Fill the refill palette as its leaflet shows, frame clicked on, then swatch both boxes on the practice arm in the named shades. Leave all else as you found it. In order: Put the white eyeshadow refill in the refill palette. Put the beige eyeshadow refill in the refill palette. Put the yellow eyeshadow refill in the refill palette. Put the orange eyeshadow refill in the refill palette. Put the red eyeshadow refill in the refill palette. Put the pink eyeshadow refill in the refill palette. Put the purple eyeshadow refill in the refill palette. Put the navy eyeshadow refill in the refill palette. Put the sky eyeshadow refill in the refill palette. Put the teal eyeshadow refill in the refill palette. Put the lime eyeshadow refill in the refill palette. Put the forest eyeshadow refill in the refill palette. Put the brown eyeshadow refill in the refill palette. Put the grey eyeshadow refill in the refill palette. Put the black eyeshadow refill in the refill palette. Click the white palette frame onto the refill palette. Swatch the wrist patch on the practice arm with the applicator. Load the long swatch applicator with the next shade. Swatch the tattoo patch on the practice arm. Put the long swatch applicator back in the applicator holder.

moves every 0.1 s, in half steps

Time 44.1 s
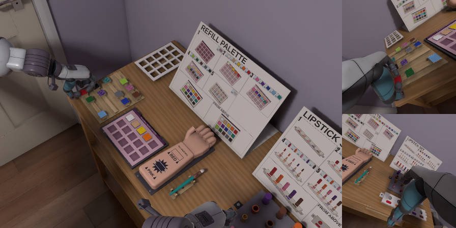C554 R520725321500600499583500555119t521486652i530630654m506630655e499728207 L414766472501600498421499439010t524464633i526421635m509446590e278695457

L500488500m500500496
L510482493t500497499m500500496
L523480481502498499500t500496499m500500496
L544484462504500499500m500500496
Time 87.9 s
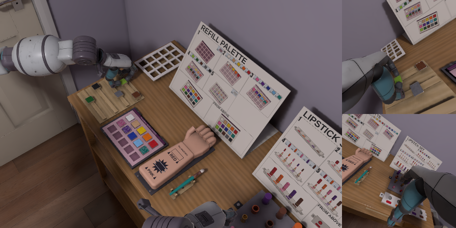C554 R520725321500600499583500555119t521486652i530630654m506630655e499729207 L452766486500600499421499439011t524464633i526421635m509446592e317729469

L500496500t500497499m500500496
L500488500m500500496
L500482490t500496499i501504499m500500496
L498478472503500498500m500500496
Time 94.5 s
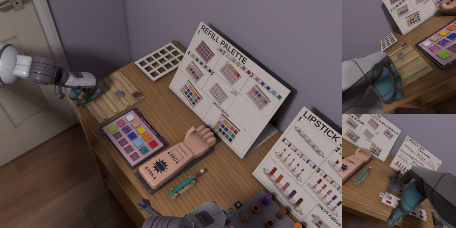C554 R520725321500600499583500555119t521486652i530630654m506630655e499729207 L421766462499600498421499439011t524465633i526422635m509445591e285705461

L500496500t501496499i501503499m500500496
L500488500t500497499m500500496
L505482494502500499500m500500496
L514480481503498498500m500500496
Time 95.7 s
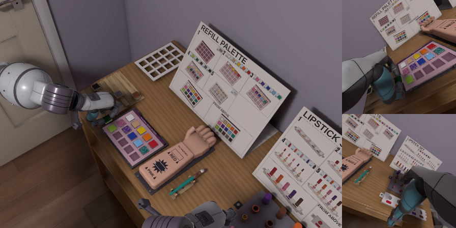C554 R520725321500600499583500555119t521486652i530630654m506630655e499729207 L444760433504600509422509438011t524464633i527422635m509445581e323734469

L549512434508500497500e604554491
L536516453508500497500e571540490
L519514475
L508508490
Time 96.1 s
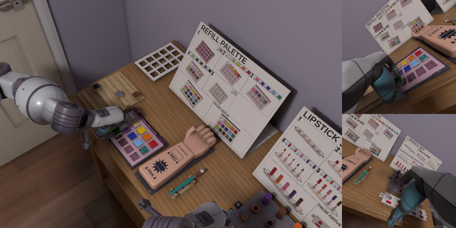C554 R520725321500600499583500555119t521486652i530630654m506630655e499729207 L452763423506599514422513439011t524464633i527422635m509445581e340743467

hold
hold
hold
L498508501
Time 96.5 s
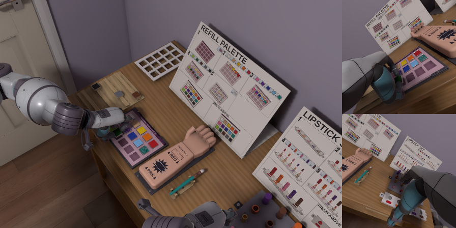C554 R520725321500600499583500555119t521486652i530630654m506630655e499729207 L452763423506599514422513439011t524464633i527422635m509445581e340743467

L498516504501500502500
L499514503
L500508500
L499504496
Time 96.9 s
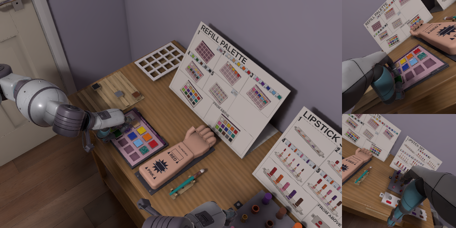C554 R520725321500600499583500555119t521486652i530630654m506630655e499729207 L452766423505599514422513439011t524464633i527422635m509445581e339744467

L498502494
L499502491
L499502491
hold
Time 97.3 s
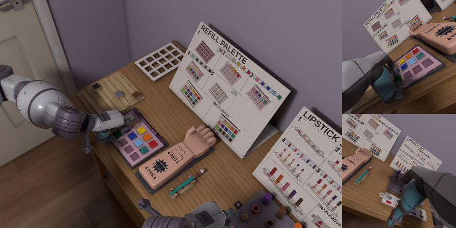C554 R520725321500600499583500555119t521486652i530630654m506630655e499729207 L452766422505599514422513439010t524463633i527421635m509445581e340745467

Lt501498499i500504499
hold
hold
L499498498t500499500i500502499
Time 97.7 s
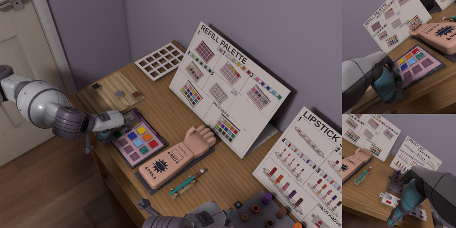C554 R520725321500600499583500555119t521486652i530630654m506630655e499729207 L452766421505599514422513439010t525463632i526420636m509445581e340745467

L499496498t499500500i501500500
L499496498t499501500
L499496498i500499500
L500494500t500502500i499498499
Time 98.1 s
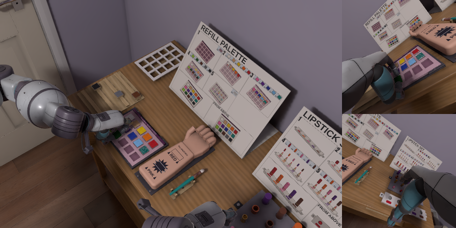C554 R520724321500600499583500555119t521486652i530630654m506630655e499729207 L452765421505599514422513439011t524464632i527420636m509445581e340745467

L501492502t500502500i499498499m500500501
L505486514498502501500t500504501i499496500m500501505
L510480532496502501500t500503501m500500507
L517480559494500502500i500498500m500501508
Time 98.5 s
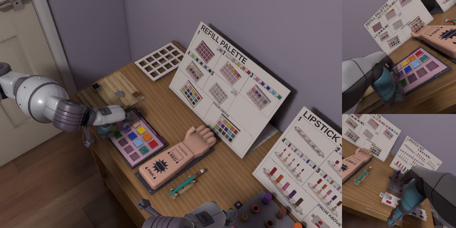C554 R520725321500600500583500555119t521486652i530630654m506630655e499729207 L453762426505599512421511439016t524467633i525416636m509445586e339743467

L524484581492500503500m500500507e471470511
L529490594492500503500e472470509
L530492599491500501500m500500503e476476507
L530496599491500501500e482482505
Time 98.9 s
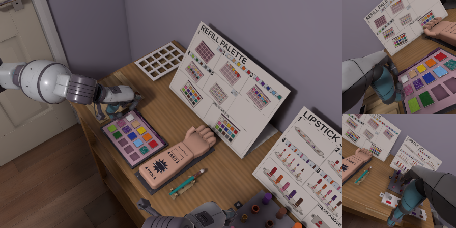C554 R520725321500600500583500555119t521486652i530630654m506630655e499729207 L459760445502600506421505439016t524468633i526416635m509446592e334737469

L530498599491500501500e490486502
L528504597494500502500e497490502
L527508588494500502500
L520512567496500501500
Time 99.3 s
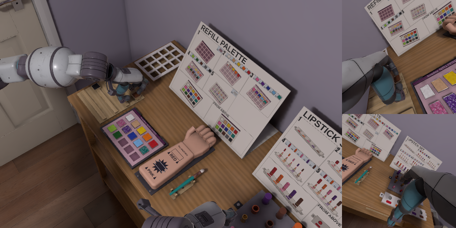C554 R520725321500600499583500555119t521486652i530630654m506630655e499729207 L465761465500600500421500439016t524468633i526416635m509446593e334735470

L514512544496500501500
L505508521
L502502506
hold
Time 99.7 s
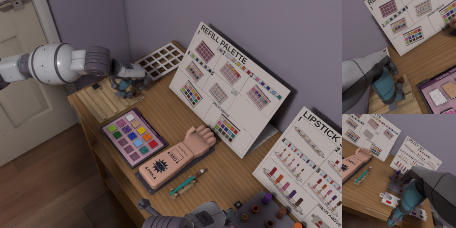C554 R520724321500600499583500555119t521486652i530630654m506630655e499729207 L466762469499600498421498439016t524468633i526416635m509446593e334735470

hold
L499512496500498500500
L498522494499498498500
L499520496
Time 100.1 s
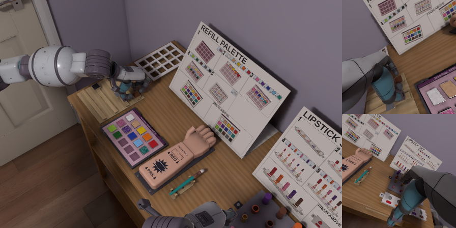C554 R520725321500600499583500555119t521486652i530630654m506630655e499729207 L466765468500600498421499438016t524468633i526416635m509446593e334736470

L500512500502500499500
hold
hold
hold
Lt500497500i500504500
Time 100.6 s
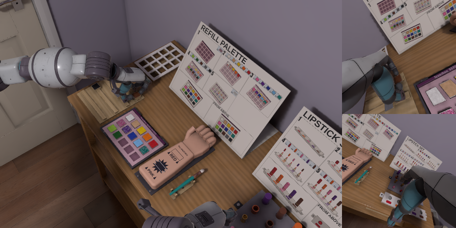C554 R520725321500600499583500555119t521486652i530630654m506630655e499729207 L466766468500600499421499438016t524468633i526416635m509446593e333737469

Lt500495500i500505500
Li500505500
Li500505500
Li500505500
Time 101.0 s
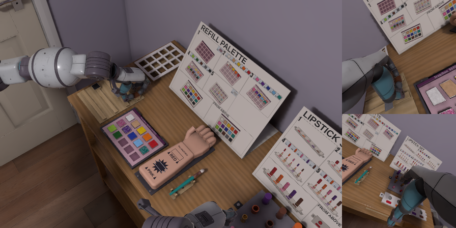C554 R520724321500600499583500555119t521486652i530630654m506630655e499729207 L466766468500600499421499438010t524464634i526421636m509446593e333737469

Lt500502499i500502499
Lt501499498i501502498m500500496
hold
L500496500t501496499i501503499m500500496
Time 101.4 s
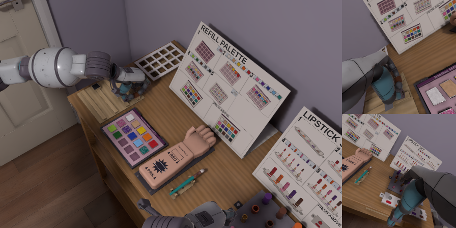C554 R520725321500600499583500555119t521486652i530630654m506630655e499729207 L466766468500600499421499438010t525464633i527422635m509446589e333737469

L499488498i500504499m500500496
L498482490t500497499m500500496
L496478473502500499500m500500496
L492480450506500498500m500500496
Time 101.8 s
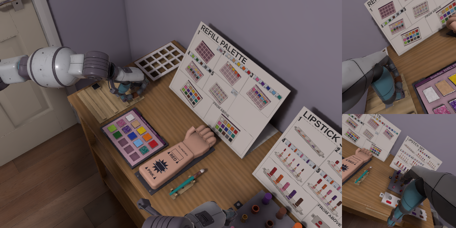C554 R520725321500600499583500555119t521486652i530630654m506630655e499729207 L465762464501600500421501438010t525464633i526422635m509446584e334736470

L488482423506500498500e510500500
L486488403506500498500m500499497e516504499
L485492394508500497500e522512497
L484498392509500499500e531520496
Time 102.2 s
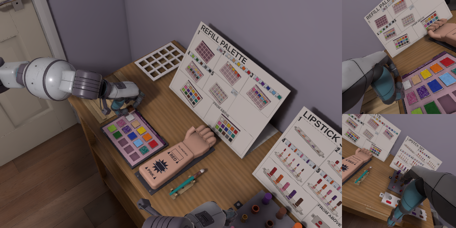C554 R520724321500600499583500555119t521486652i530630654m506630655e499728207 L462760443503600506422506438011t525464633i526422635m509445581e336737469

L482502390507500500500e544524494
L485502394506500498500e552526491
L486508395506500498500e557530487
L487512414507500500500e553528485
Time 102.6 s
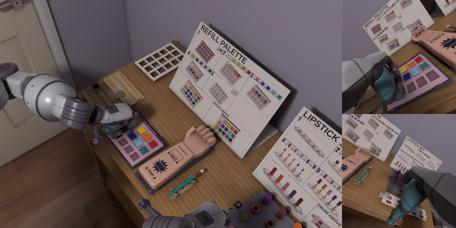C554 R520724321500600499583500555119t521486652i530630654m506630655e499729207 L459761421505599511422511439011t525464633i526422635m509445581e346743467

L491518438506500501500e540524487
L495516465503500501500
hold
hold
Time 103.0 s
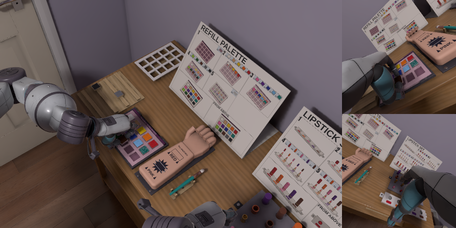C554 R520725321500600499583500555119t521486652i530630654m506630655e499728207 L458763415505599514422513439011t525464633i526422635m509445581e352747465

hold
L500500500
L500506500
L501514502
L501516502
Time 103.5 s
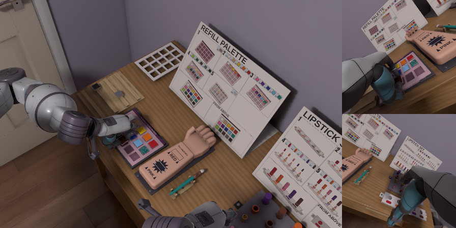C554 R520725321500600499583500555119t521486652i530630654m506630655e499728207 L458764415505599513422512439011t525464633i526422635m509445581e351747465

L499512503
L499506498
L499502496
L500500493
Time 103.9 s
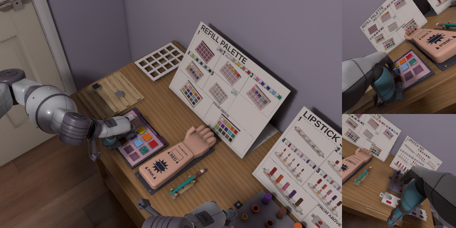C554 R520724321500600499583500555119t521486652i530630654m506630655e499728207 L458766415505599513422512439011t525464633i526422635m509445581e351748465

L499500491
L499502491
L499502496
Li501505498
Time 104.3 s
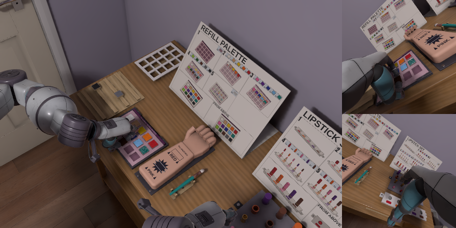C554 R520725321500600499583500555119t521486652i530630654m506630655e499728207 L458766414505599513422512439011t524464633i526421636m509445581e352749464

hold
Lt500498500
Lt500499500i501503499
L499498498t500500499i499500500
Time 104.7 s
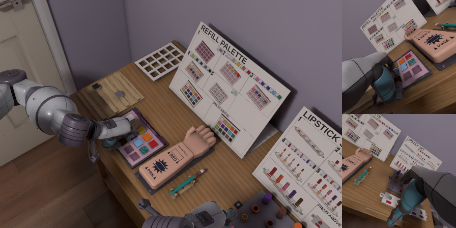C554 R520725321500600499583500555119t521486652i530630654m506630655e499728207 L458766414505599513422512439010t524464633i526421636m509445581e352749464

Lt500501500i500499500
L499496498
L499494498t500502501i500499500
L500492500t500503500i500498500m500500501
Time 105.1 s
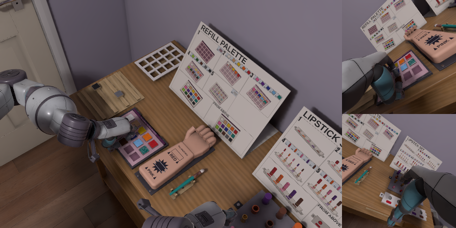C554 R520724321500600499583500555119t521486652i530630654m506630655e499728207 L458765414505599513422512439012t524465633i526420636m509445581e352748464

L500488510t500504500i499495499m500501506
L497482527498500501500t500502500i499496499m500501508
L492480555494500502500m500501508e454468518
L487484582492500503500m500500506e424460521
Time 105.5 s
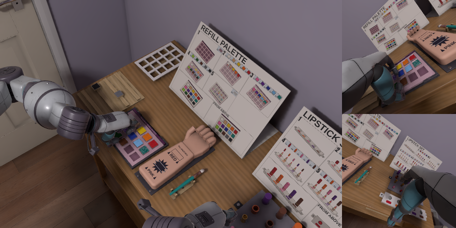C554 R520725321500600500583500555119t521486652i530630654m506630655e499729207 L457762419504599512422511439016t524467633i525416635m509446589e348745466

L484488603492500503500e410454518
L481492613492500503500e407452513
L481496613492500503500m500500501e411456508
L483498612491500501500e417460504
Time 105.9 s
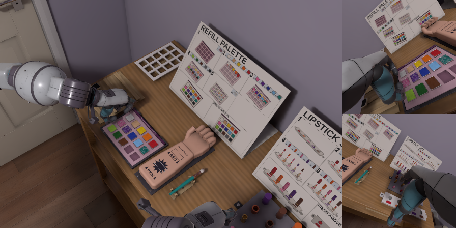C554 R520724321500600500583500555119t521486652i530630654m506630655e499729207 L453760442502600506421505438016t524467633i525416635m509446592e329735469

L482502610491500501500e430464500
L482504607494500502500e443468498
L485508591494500502500
L490512566494498502500
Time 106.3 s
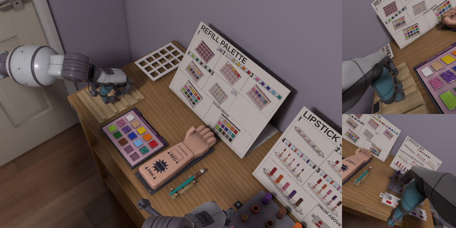C554 R520724321500600500583500555119t521486652i530630654m506630655e499728207 L449761464500600500421500439016t524467633i525415635m509446592e317728469

L493512539
L499506516
hold
hold
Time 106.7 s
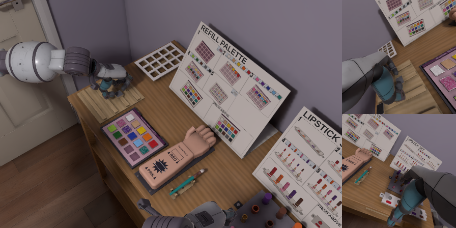C554 R520725321500600499583500555119t521486652i530630654m506630655e499728207 L449763469499600498422498438016t524467633i525415635m509446592e315728469

L500500500
L501506502
L501514502499502498500
L500518500
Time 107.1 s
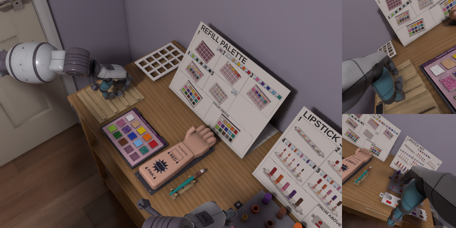C554 R520725321500600499583500555119t521486652i530630654m506630655e499728207 L449764469500600498421499438016t524467633i525415635m509446592e315728469

L500514500
L500508500
hold
hold
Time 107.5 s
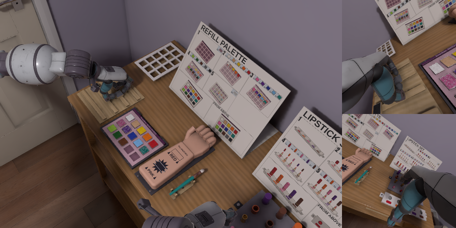C554 R520725321500600499583500555119t521486652i530630654m506630655e499728207 L449766469500600498421499439016t524467633i525415635m509446592e314729469

hold
Lt500497500i500503500
Lt500495500i501505500
hold
Li501505500
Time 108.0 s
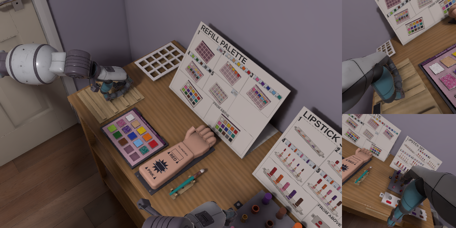C554 R520724321500600499583500555119t521486652i530630654m506630655e499728207 L449766469500600498421499439010t524463633i526420635m509446592e314729469

Li500505500
Lt500502499i500501499
Lt500500498i500502498m500500497
Lm500501496
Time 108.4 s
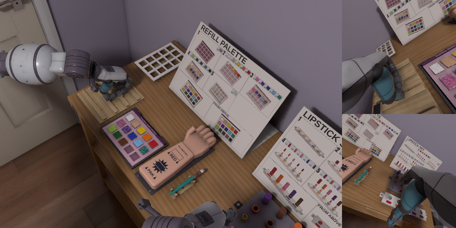C554 R520725321500600499583500555119t521486652i530630654m506630655e499728207 L449766469500600498421499439011t524465632i526422635m509446591e314729469

L500496500t500497499i500503499
L500488500m500500496
L503482491502500499500m500500496
L507480475m500500496
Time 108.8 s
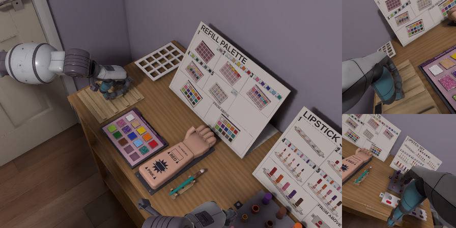C554 R520724321500600499583500555119t521486652i530630654m506630655e499728207 L449763468501600499421500438010t524464633i526421635m509446586e315728469

L512482450504500499500m500500496
L518484424506500498500e538514505
L521488408506500498500
L522492399506500498500m500499498
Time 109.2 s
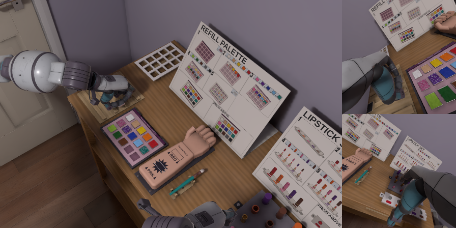C554 R520725321500600499583500555119t521486652i530630654m506630655e499729207 L453760451502600503421503439010t524464633i526421635m509446583e322732470

L523496396508500497500
L525498395509500499500e584536495
L526500397507500500500e592536492
L526504397506500498500e597538486
